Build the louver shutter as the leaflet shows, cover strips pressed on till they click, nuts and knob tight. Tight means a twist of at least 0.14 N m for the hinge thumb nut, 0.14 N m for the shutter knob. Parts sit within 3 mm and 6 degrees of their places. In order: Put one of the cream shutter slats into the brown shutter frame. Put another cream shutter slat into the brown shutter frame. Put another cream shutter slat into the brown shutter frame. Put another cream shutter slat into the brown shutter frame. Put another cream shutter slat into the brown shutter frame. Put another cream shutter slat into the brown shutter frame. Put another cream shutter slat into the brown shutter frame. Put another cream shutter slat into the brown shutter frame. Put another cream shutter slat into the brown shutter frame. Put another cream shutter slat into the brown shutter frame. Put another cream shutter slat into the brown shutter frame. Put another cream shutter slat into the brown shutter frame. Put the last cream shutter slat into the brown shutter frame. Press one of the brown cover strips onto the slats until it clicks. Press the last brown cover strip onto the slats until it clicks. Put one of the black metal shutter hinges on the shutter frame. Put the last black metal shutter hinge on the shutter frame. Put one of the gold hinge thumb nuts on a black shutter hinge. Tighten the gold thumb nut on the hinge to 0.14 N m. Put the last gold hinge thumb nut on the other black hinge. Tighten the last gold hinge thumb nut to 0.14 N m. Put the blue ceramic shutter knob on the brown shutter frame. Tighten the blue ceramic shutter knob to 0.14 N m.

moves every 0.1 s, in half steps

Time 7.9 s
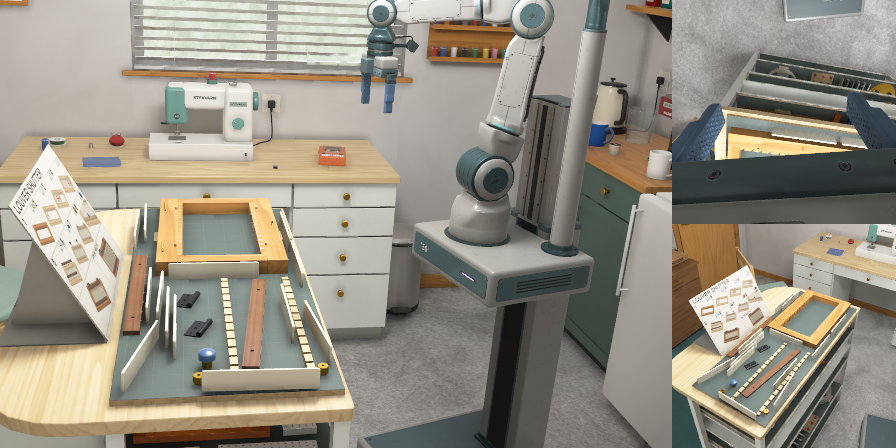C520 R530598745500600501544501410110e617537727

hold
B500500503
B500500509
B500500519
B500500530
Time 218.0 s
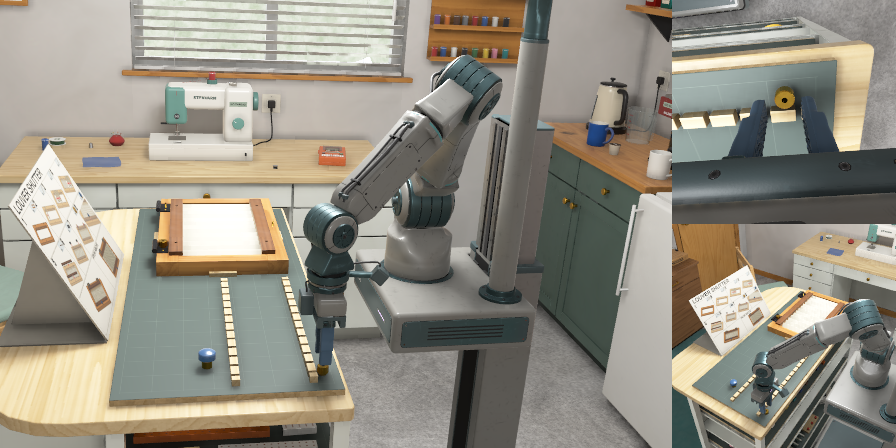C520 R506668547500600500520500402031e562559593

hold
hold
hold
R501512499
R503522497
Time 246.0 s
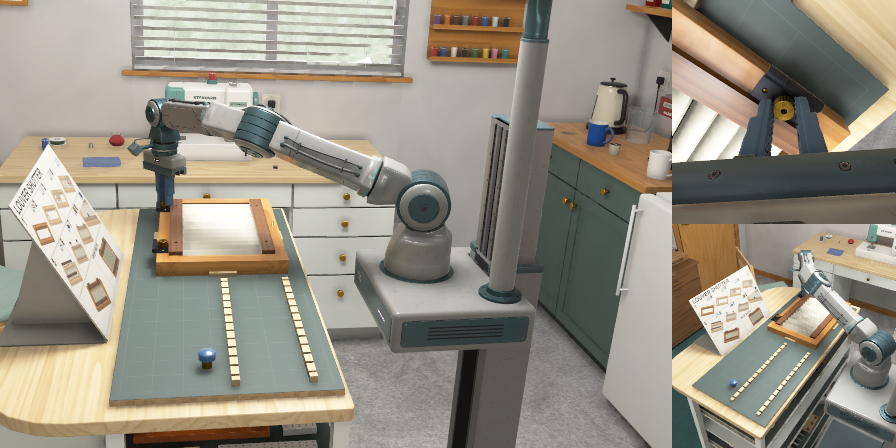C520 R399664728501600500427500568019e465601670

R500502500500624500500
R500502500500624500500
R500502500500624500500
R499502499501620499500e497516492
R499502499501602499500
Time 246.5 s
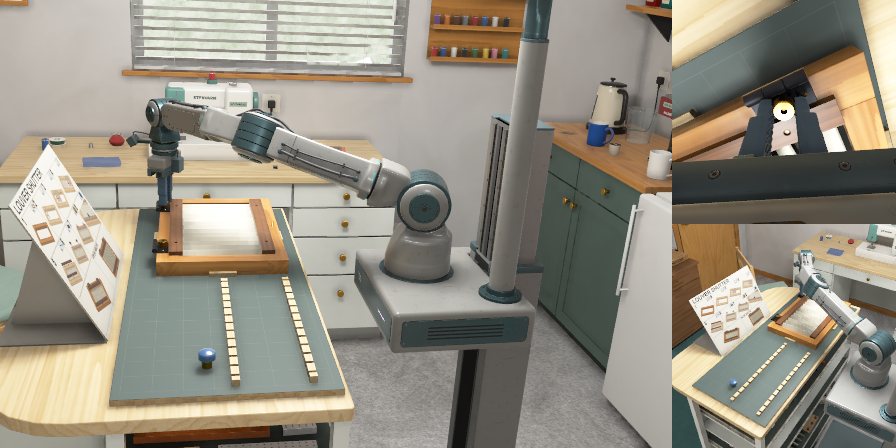C520 R399664728501600500526500596019e464604669

R499502499500576500500
R499502499501544501500
hold
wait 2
R500500500500500500500
hold
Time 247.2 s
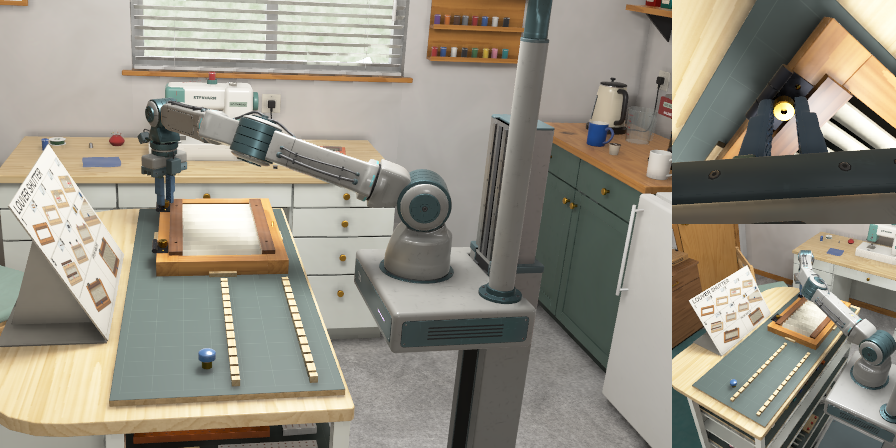C520 R399664728501600501560499580019e463605668

hold
hold
R499500499500472500509
R499500499499442499500
R500500500499410499500
R501500501500390500500e502490504
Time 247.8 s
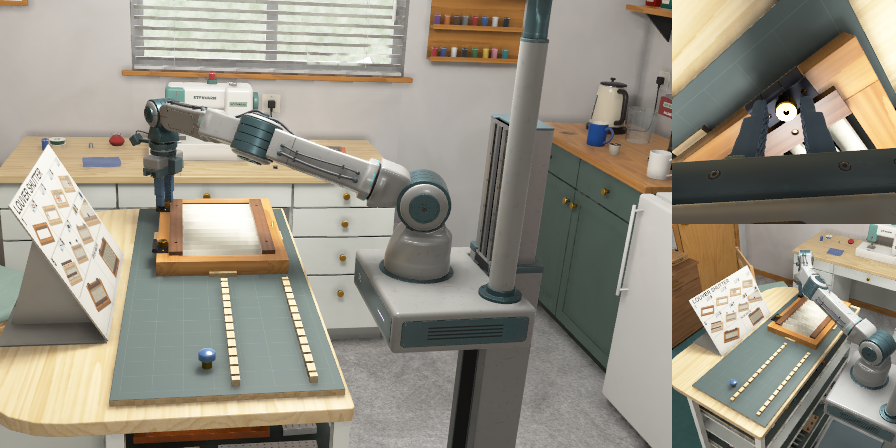C520 R399664728501600500527499596028e464604669

R501500499499380501500
R501500499499378501500
R501500501500376500500e503490506
R500500500500376500500
R499500499500376500500
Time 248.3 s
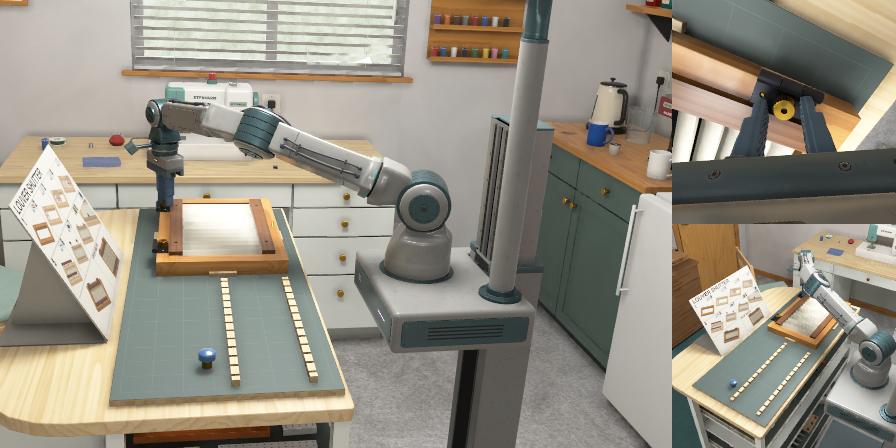C520 R399664728500600500428500569028e465601670

R499500499500376500500e502490507
R501500501500376500500
R500500500500378500500
R501500499499378499500
R500500500500376500500e504492507
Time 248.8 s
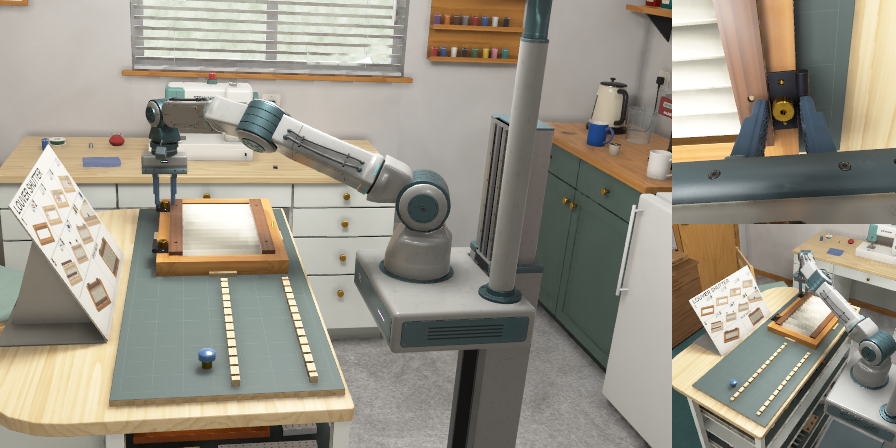C520 R399664728500600500402500478028e466598672

R500500500500376500500
R500500500500376500500
R500500500500378500500
R500500500500378500500
R501500499500376500500e504490507
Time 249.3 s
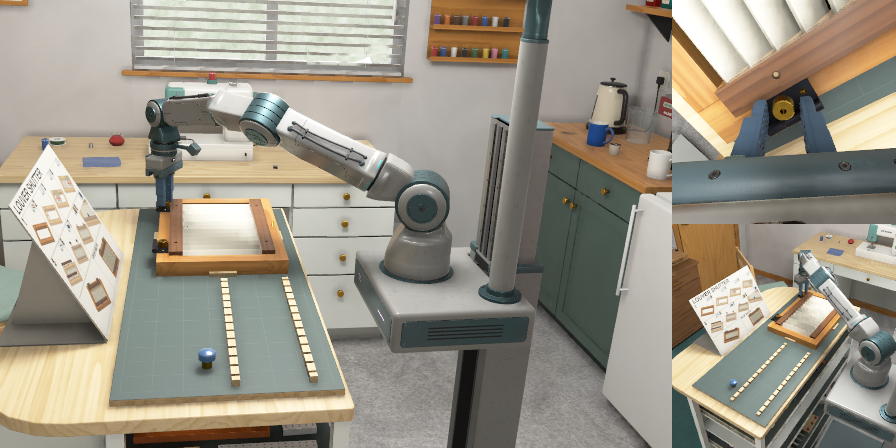C520 R399664728500600500485500401028e468594675

R501500501500376500500
R500500500500376500500
R500500500500376500500
R500500500500378500500
R500500500500382500500e505494510
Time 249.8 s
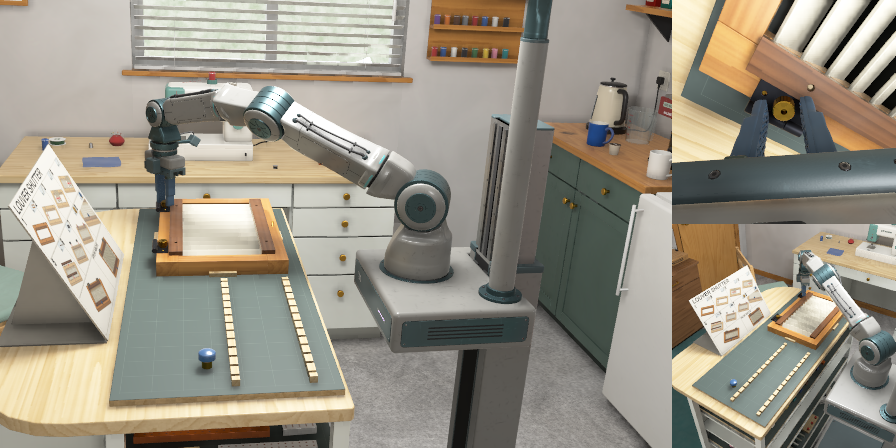C520 R399664728500600500581500441028e470592678

R500500500500398500500
R499500499500422500500
R501500499500456500500
hold
R500500500
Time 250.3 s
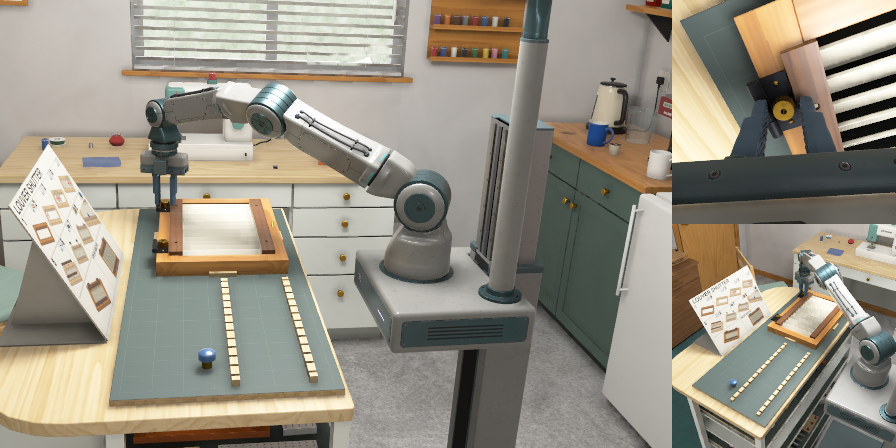C520 R399664728500600500600500495028e471591679

hold
hold
hold
hold
R500500500500528500472
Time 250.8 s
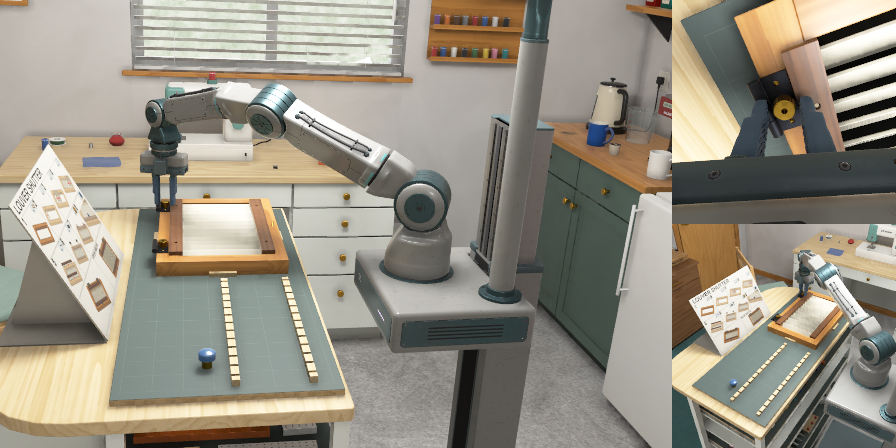C520 R399664728500600500600500495028e471591679

R500500500500558500500
R500500500500590500500
R500500500500612500500
R500500500500622500500e489512482
R500500500501626499500
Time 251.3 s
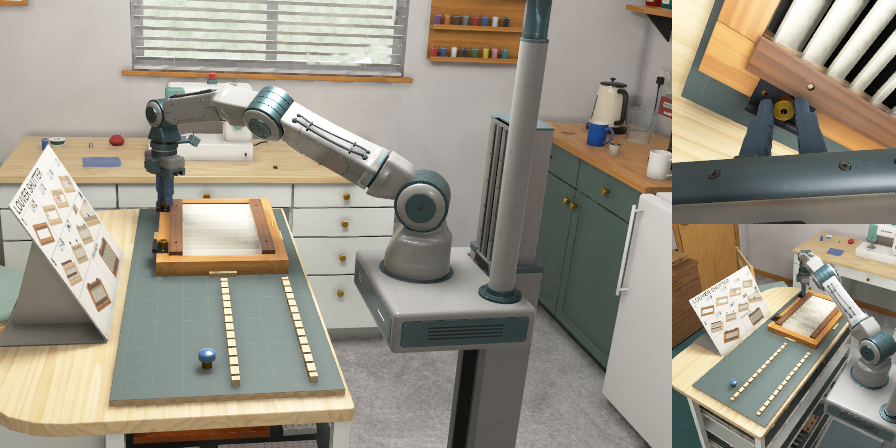C520 R399664728500600500566500425018e469592677

R500500500501626499500
R500500500500626500500
R501500499500626500500
R501500499500626500500e491516483
R501500499500626500500
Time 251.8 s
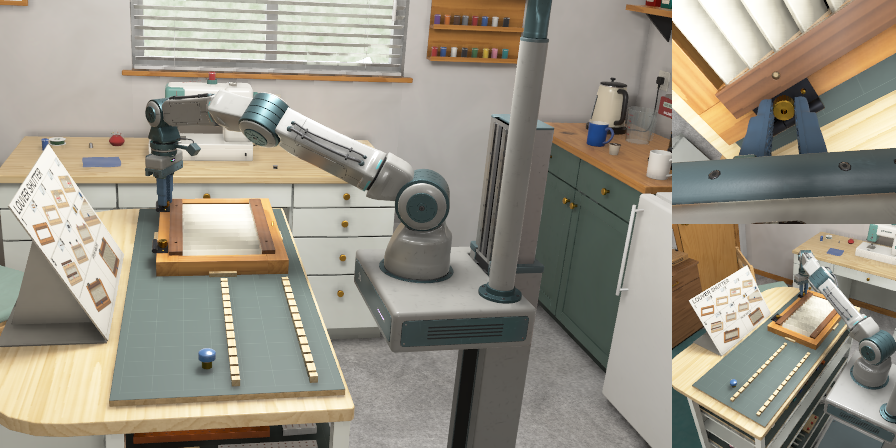C520 R399664728500600500462500408018e467596674

R501500499501626499500
R501500499501626499500
R501500499501626499500
R501500499500626500500
R501502499500626500500e491518489
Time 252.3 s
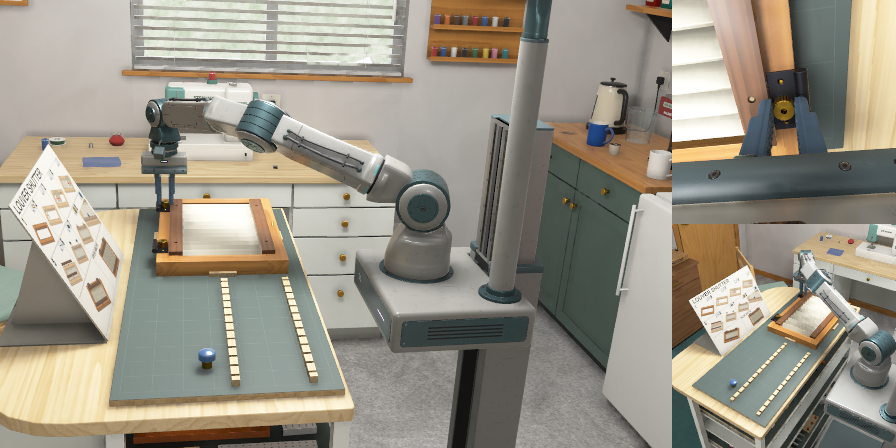C520 R399664728500600500401500483018e466598671

R501502499500626500500
R500502497500626500500
R499502499500626500500
R500502500500628500500e491518495
R501502501499628499500
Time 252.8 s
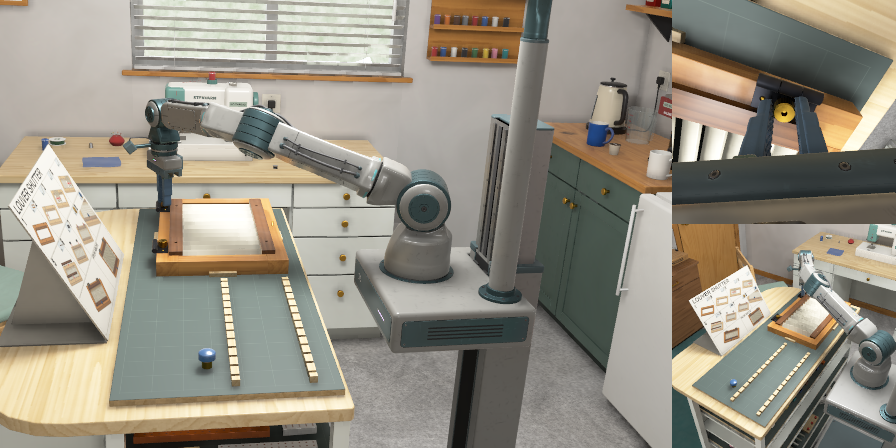C520 R399664728500600500450500587019e464602669

R503502500500624500500
R501500499500606500500
R501500499500582500500
R500500497499556499500
R499500499501536499500
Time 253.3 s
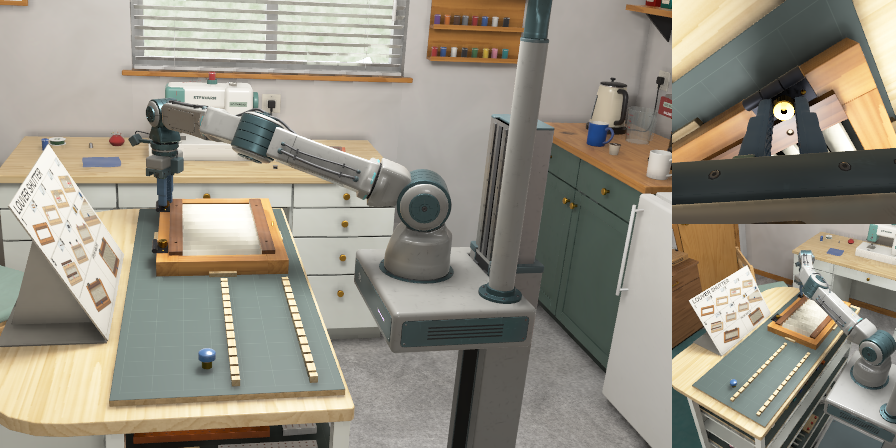C520 R399664728500600500530500595019e464604669

R499502499
R499502499500506500500
hold
hold
R499502499500524500500e498508496
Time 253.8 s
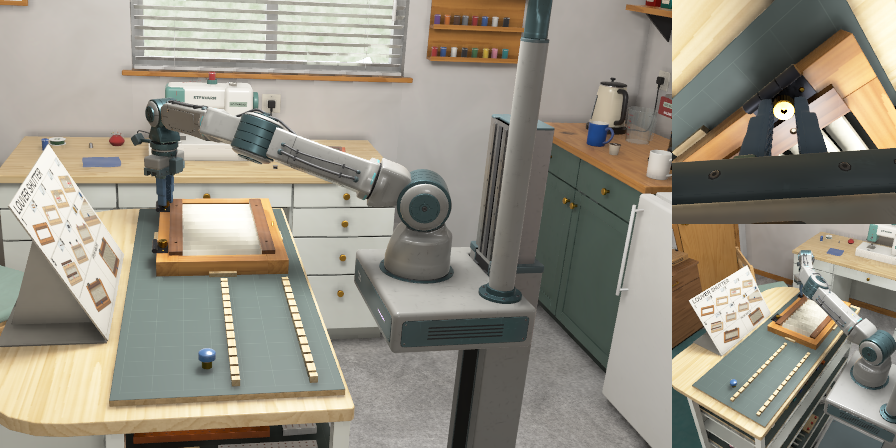C520 R399664728501600500538500593019e464604669

R499502499500546500500
R500502500500538500500
hold
hold
hold
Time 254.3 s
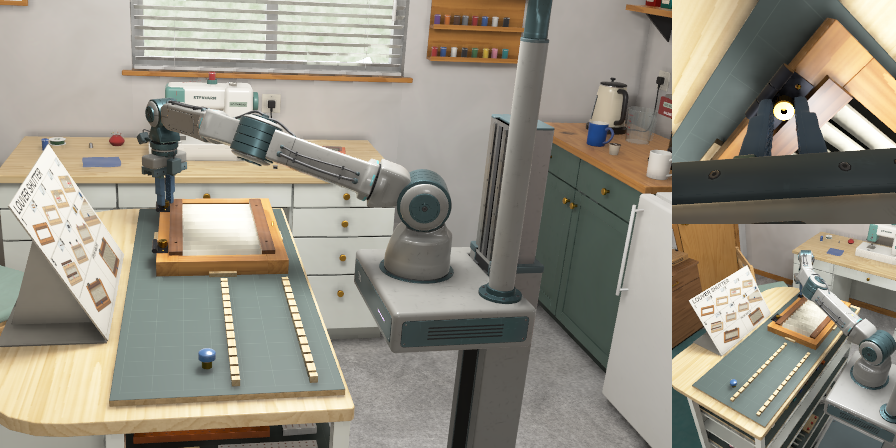C520 R399664728501600500557500582018e463605668

R499502499500502500522
hold
hold
hold
R501486496500498500500
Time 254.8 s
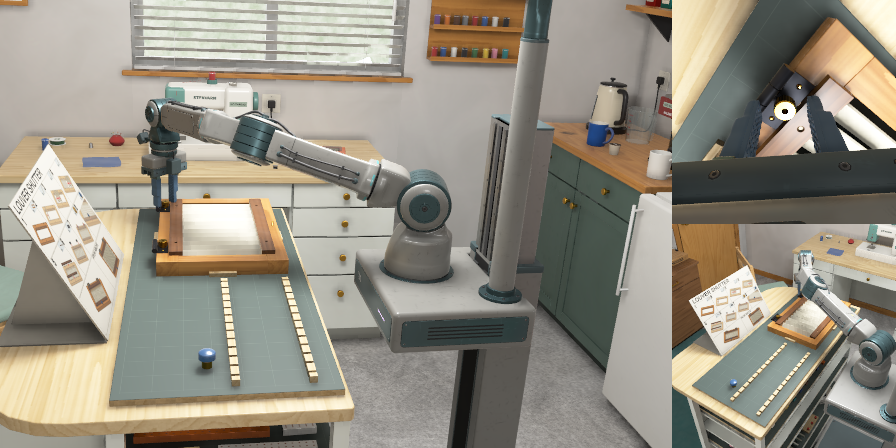C520 R399664728501600500557500582040e463605668

R504460490500494500500
R513450463500480500500
R526466423500458500500e511456406
R533488388500442500500e517454373
R538498377500436500500e528454370
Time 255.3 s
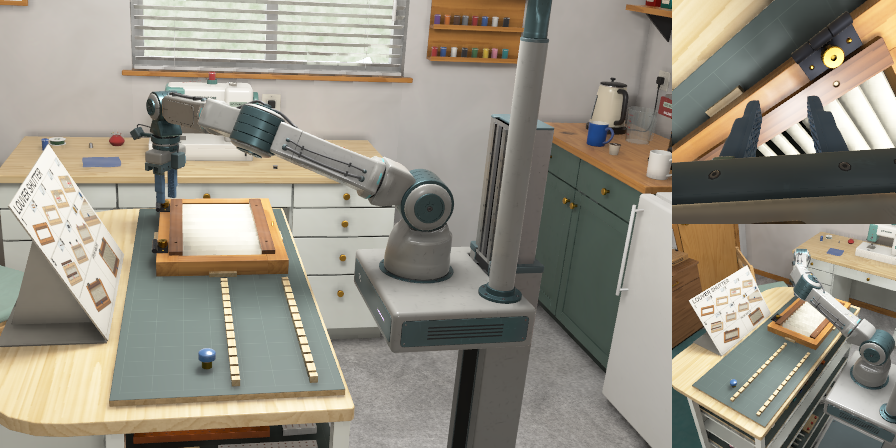C520 R404657710500600500529500596041e465596652

R541500380500436500500
R541502382501436499500
R538502380501434499500
R538502380499434499500e555462409
R540500381499436499500
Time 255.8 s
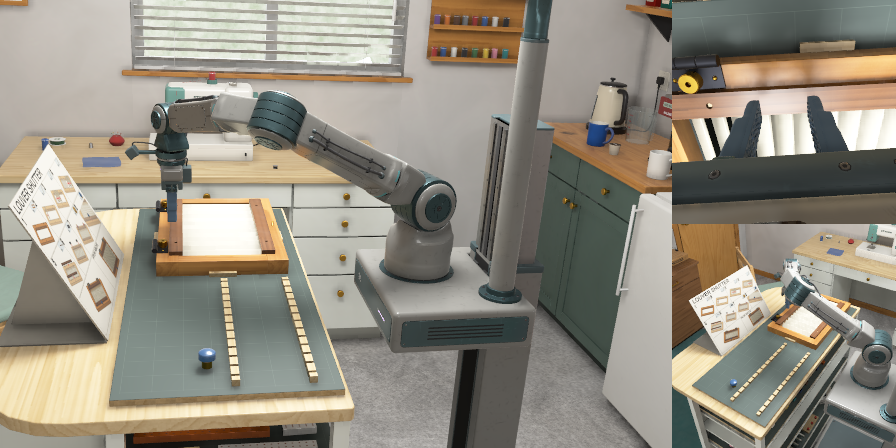C520 R414657679500600500472500596041e477584625

R540502381500436500500
R538502380500436500500
R540502378499436499500
R538502380500436497500e567470445
R538502380500436500500e567474448
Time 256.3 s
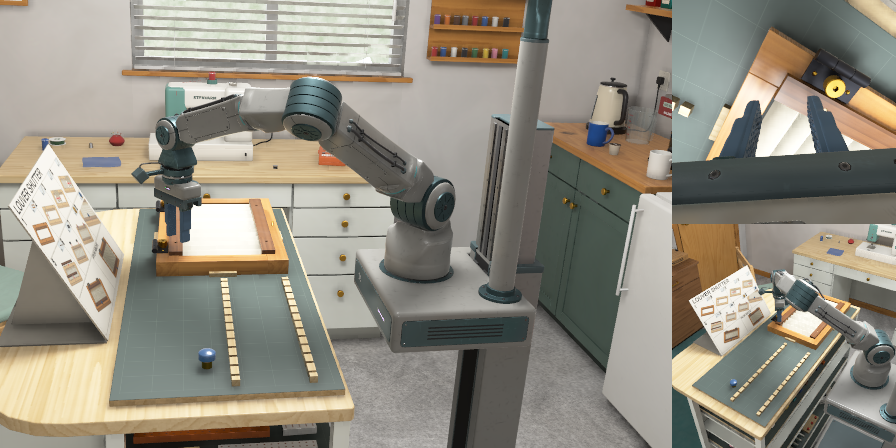C520 R424658648500600500424500565041e494574608

R538502380500436500500e569474455
R540500381500436500500e567474464
R538502383500436500500e564478469
R538502380499436499500e560482474
R538502380499438499500
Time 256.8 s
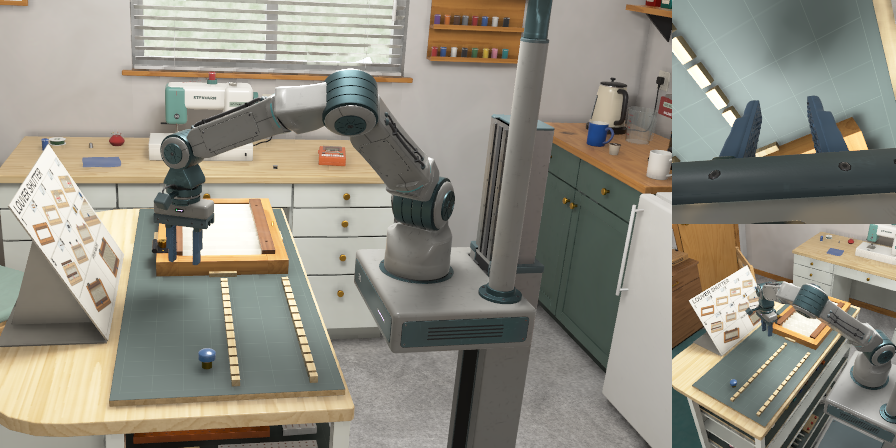C520 R433658617500600500401500513041e511568598

R540502381500438500500
R540502381500436500500
R540502381500436500500
R537502381499436499500e538500480
R538502380499436499500
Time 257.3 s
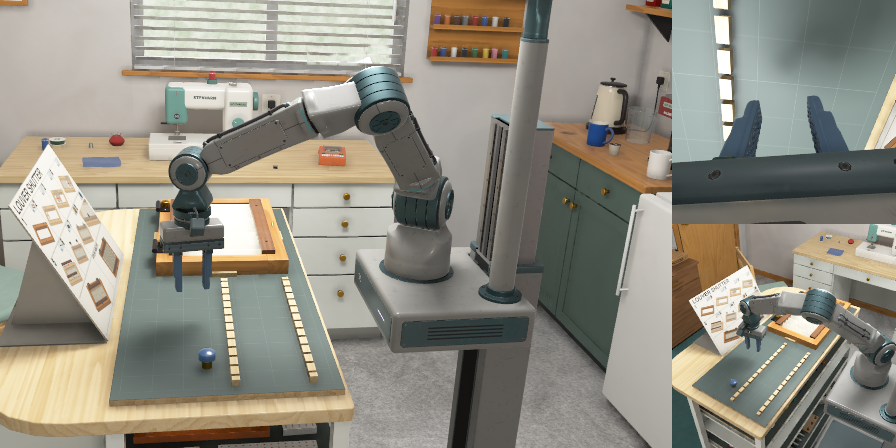C520 R443659586500600500410500457041e523566593

R538502380500436500500
R538502380500436500500
R538510383500444500500
R538522385499454499500e514530467
R532532401499468499500
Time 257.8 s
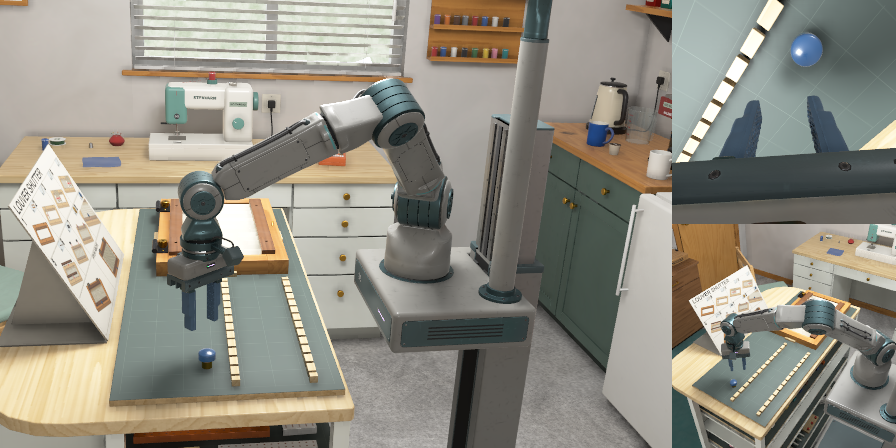C520 R453662556500600500441501419041e528570587

R524532424499484501500
R514526456499496501500
R506512481
hold
hold
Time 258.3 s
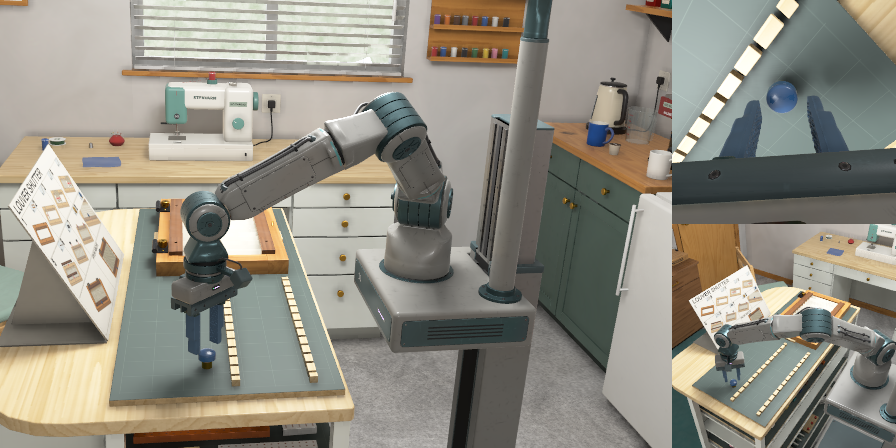C520 R456666548500600500444500417041e529575582

hold
hold
R503512500
R506526497
R506532497
R503526500
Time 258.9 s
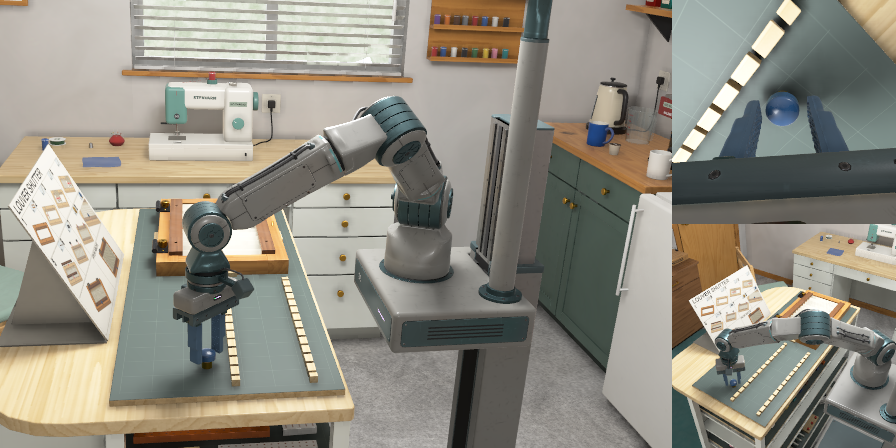C520 R456671547500600500444500417041e529576581

R500514503
hold
hold
hold
R500500500500500500460
hold
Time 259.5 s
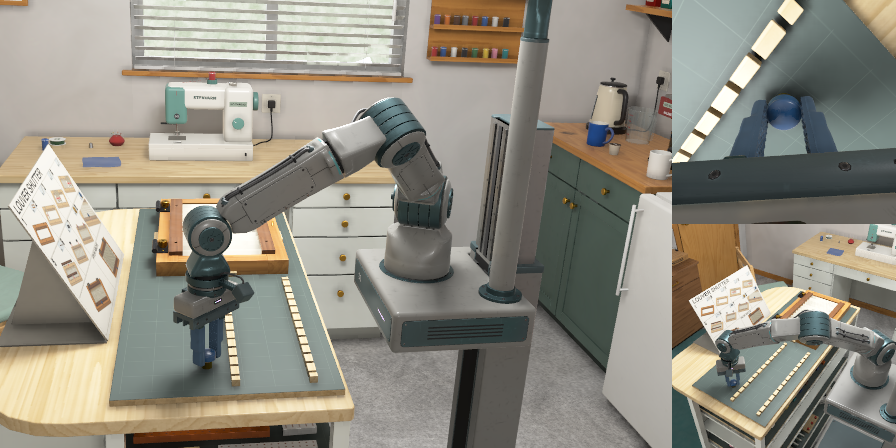C520 R457672547500600500444500417029e529577581

hold
hold
R500482500
R500452500
R501426517500492500500
R502418548500476500500e516446539
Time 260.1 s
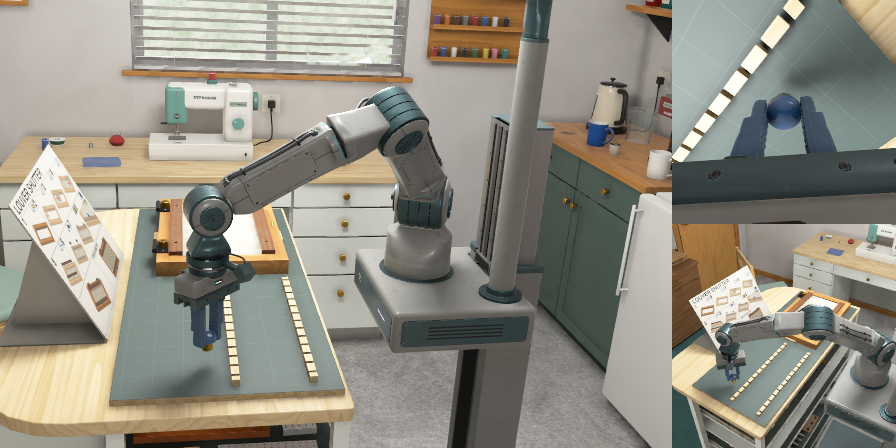C520 R457662549500600500448500415028e530573584

R506436582500460500500
R508466609500448500500
R509490626501440499500
R509500631501438499500
R510500630501438499500
